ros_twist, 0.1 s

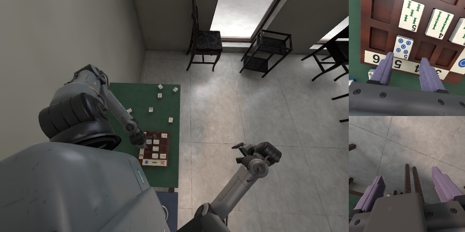R 536 -119 218, 0 0 -100, 0 -100 0, 94. L 69 264 63, 0 0 -100, -46 -89 0, 51. Base. Head 59 69. Camera 189 48 928, 19 31 -93, 86 -51 0

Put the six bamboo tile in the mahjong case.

right_twist: {linear: {x: 0.000, y: 0.000, z: 0.000}, angular: {x: 0.00, y: 0.00, z: 0.00}}
right_gripper: {position: 0.094}
left_twist: {linear: {x: -0.090, y: 0.202, z: -0.014}, angular: {x: 0.00, y: 0.01, z: 0.12}}
left_gripper: {position: 0.051}
cmd_vel: {linear: {x: 0.000, y: 0.000}, angular: {z: 0.00}}
head: {pan: 0.00, tilt: 0.00}
